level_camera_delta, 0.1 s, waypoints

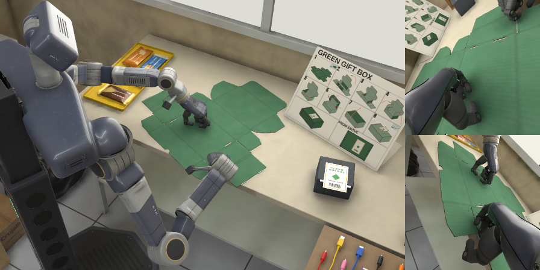R 57 1268 1070, 0 99 12, -8 -12 99, 19, tips 17 23 106, 17 70 107, 6 43 74, -10 40 66, -22 39 59. L -5 1269 1313, 1 100 0, -97 1 26, 11, tips 16 -28 102, 18 -64 103, 6 -44 71, -10 -40 63, -21 -39 57. Base. Camera 1263, 1 71 71, 100 -2 0

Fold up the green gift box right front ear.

R490501513499499500501t500500500i500501502m500500500r500500500l500500499 L499515499500500501503t501502504i499496504m500500495r500500496l500500497 B500501500
